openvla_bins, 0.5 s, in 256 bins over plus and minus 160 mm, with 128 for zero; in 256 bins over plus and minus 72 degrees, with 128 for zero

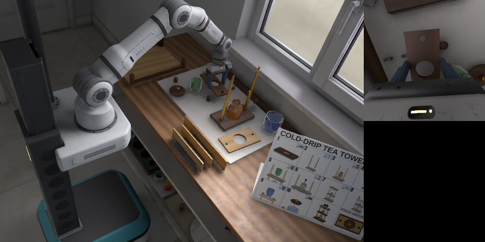R 171 -183 1679, -5 78 63, -88 27 -40, 71. Base. Camera 1884, 11 -69 -71

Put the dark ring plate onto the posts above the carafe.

150 102 61 124 152 152 143 128 128 128
